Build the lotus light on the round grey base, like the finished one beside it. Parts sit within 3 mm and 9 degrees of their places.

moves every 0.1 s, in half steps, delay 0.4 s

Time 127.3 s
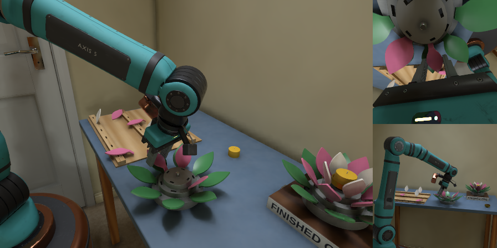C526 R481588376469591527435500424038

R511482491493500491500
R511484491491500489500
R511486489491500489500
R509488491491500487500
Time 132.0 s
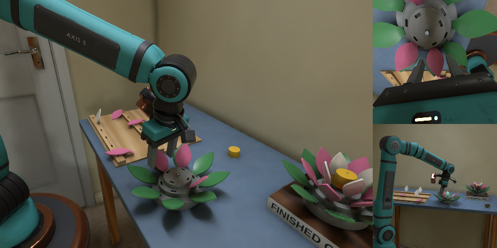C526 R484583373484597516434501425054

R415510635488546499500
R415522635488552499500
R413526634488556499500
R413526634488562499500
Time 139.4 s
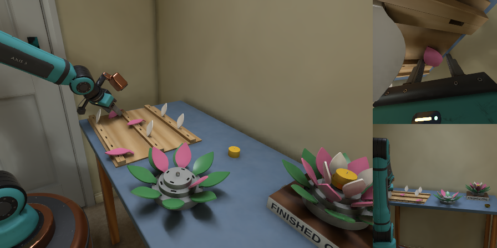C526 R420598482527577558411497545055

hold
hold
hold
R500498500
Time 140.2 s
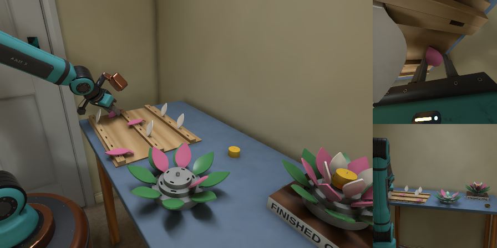C526 R420598481527577558411497545039

R523440453498504506500
R542440419495506514500
R555448391491510521500
R560456382488512525500
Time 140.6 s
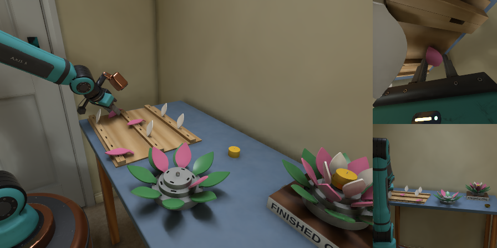C526 R420595481527577558411497545038

R563464374484514529500
R565466368480516533500
R569466362476518536500
R570464356471520542500
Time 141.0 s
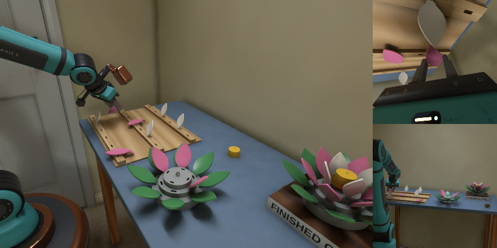C526 R428586465521581554414489550038

R572462350467522546500
R572460346463524548500
R573460345459526545500
R571458342455526543500
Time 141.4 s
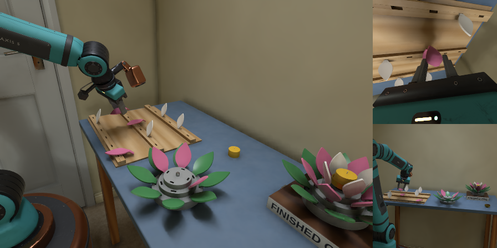C526 R440580442507590542423478560038

R571458344453526541500
R573456345453524539500
R573456345454524535500
R575458345456522529500
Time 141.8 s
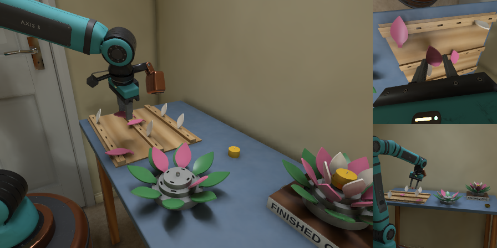C526 R452573415486596522440474575038

R574468347458520525500
R576484347462518522500
R572516358469514516500
R562556380477510511500
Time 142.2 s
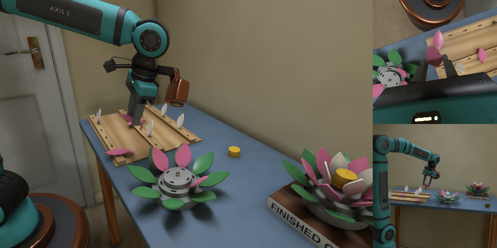C526 R465565389467594501457484589038

R544582413484506507500
R525586450
R512566477
R502538494
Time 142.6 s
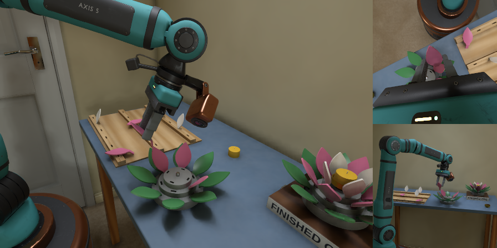C526 R478567364456589488467497594038

hold
hold
hold
hold
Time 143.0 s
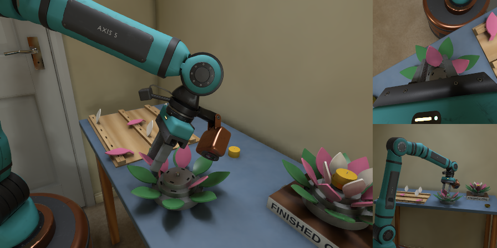C526 R481579357454588485468500595038

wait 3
R496496502
hold
hold
R498498500
hold
hold
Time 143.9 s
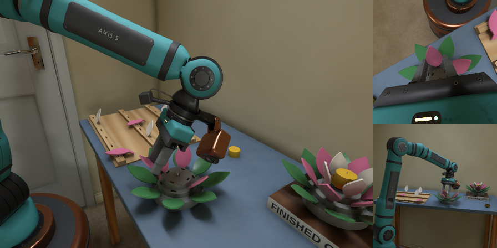C526 R481580358455588485468500595038

R498502500500500498500
R498506500
R500510502502502496500
R500510502
R500512500
R498514500
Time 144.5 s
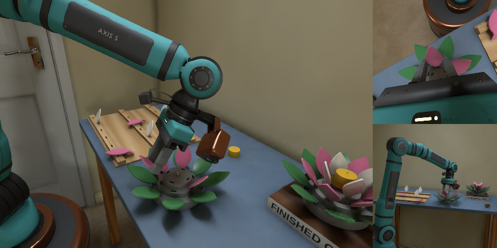C526 R481580358455588485468500595038

R498514500
R500514502
R500516502
R502518502
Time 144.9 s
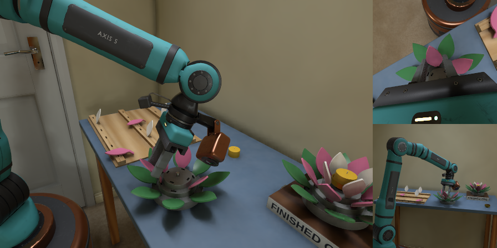C526 R481583358456589486469500595038

hold
hold
R498500500
hold
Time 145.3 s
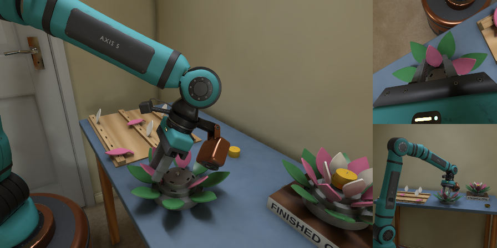C526 R482586358456589486469500595038

hold
R498498500500500500513
hold
hold
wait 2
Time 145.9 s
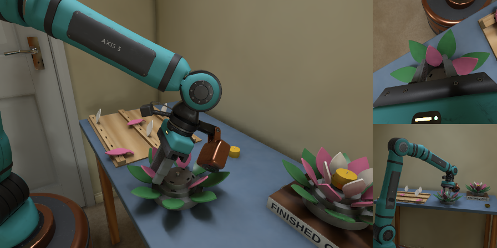C526 R482587358456589486469500595038

hold
R500476502
R503450508
R496422528498506496500
R486410555496514494473
R472426594491536485500
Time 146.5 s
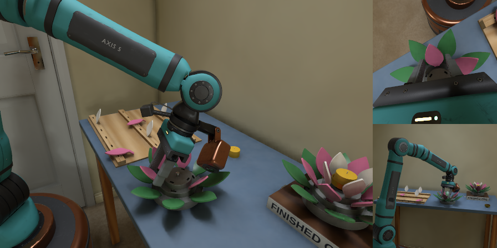C526 R482587358456589486469500595051

R464452624486558477500
R459484638486578469500
R461502638486590467500
R463512630492596467500
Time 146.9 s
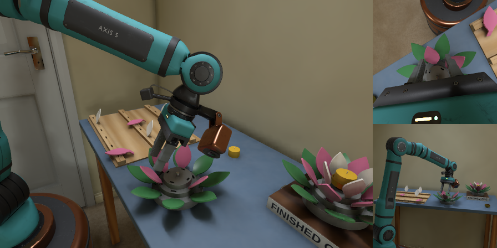C526 R481575364458590487474502596041

R468514622496598470500
R470514616500598472500
R472514612504598474500
R473516610510598477500
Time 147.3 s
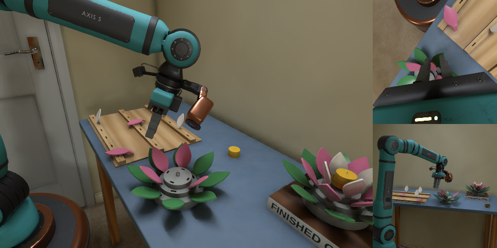C526 R475572387470595495520512597024

R473514608513598479500
R473514608517600481500
R475512611521600483500
R472512612527598488500
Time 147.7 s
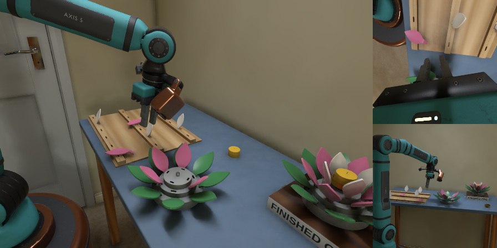C526 R470574407487599507572505569024

R470512616531596490500
R468514624534596494500
R465516630538592497500
R465520632538584501500
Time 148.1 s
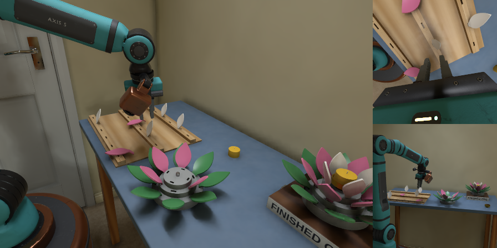C526 R466577426506598518598491516024

R466526626536572502500
R471534598526550504500
R480538565518530503500
R488528533
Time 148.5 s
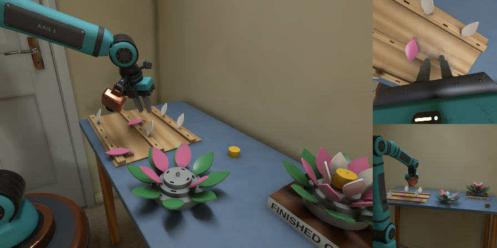C526 R461580448524593529590490458024

hold
hold
hold
hold
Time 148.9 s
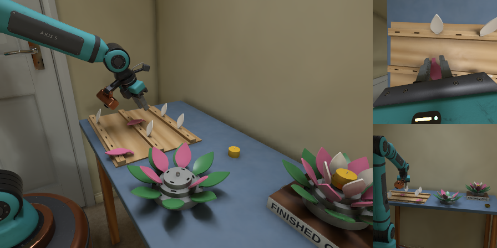C526 R456585464531589534574499433024

hold
hold
R500498498
hold
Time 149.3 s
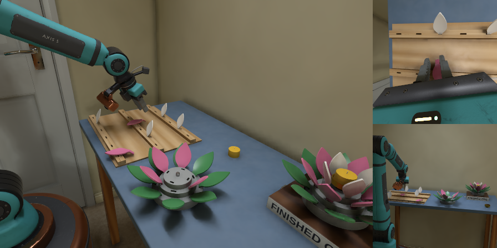C526 R456587465531588535574500433024

R500498498
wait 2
R500514498
R500530498
R500546500500502498500
R498548500
R498544500
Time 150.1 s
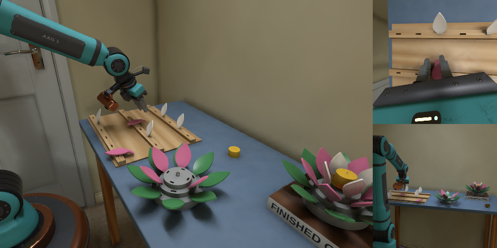C526 R456587465531588535574500433024

R498532498500500500500
R498518498
R498506498
hold
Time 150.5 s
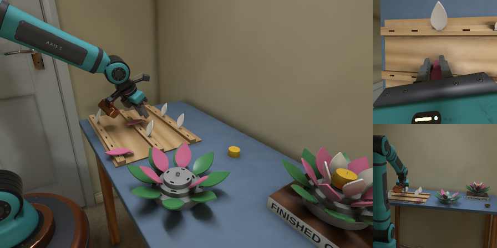C526 R456596465532588534573500432024

hold
R498498500500500500486
hold
hold
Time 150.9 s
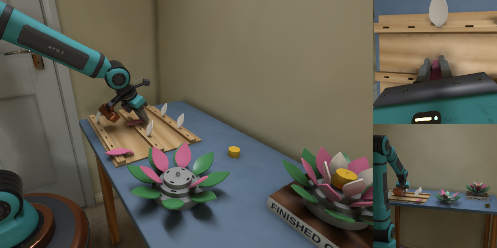C526 R456598465532588534573500432024

hold
hold
R500498498500500500497
hold
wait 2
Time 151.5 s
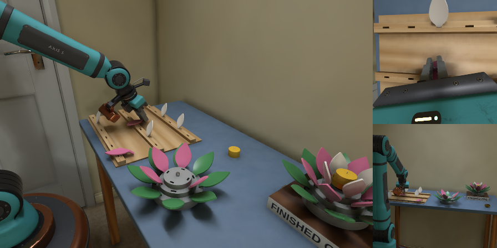C526 R456598465532588534573500432012

R500492502
R506486504502500502500
R519486515505500508500
R531494522509500515500
R533508522509500515500
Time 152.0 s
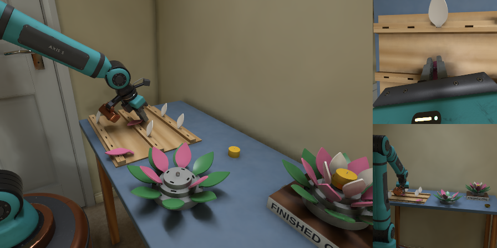C526 R457598465532588534573500432011

R523516516505500510500
R512514507
hold
hold
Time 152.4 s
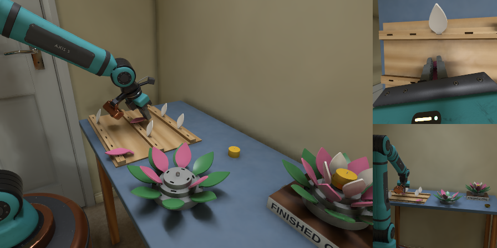C526 R461597468526589538573507432011

R498498500500500500513
hold
hold
hold
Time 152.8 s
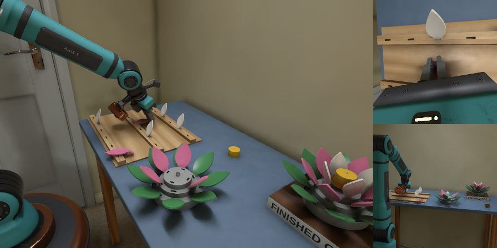C526 R462599469524589539573509432011

R500494500
R498478498
R496460496500500498532
R481448479496500494500
R464448464491500489500
